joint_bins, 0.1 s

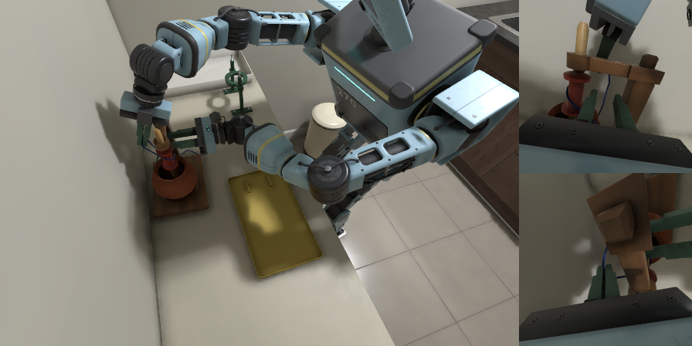R joints 129 14 -91 49 85 -74 146, 751 -143 234, 43 7 -90, -85 36 -38, 3. L joints 104 -4 -94 72 -18 -64 -82, 679 -148 192, 97 -25 1, -25 -97 0, 30. Torso joints 377. Base. Camera 716 418 765, -30 -49 -82, -88 48 3

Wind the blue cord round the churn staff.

128 128 128 128 128 128 128 1 128 127 128 124 128 130 128 68 128 128 128 128
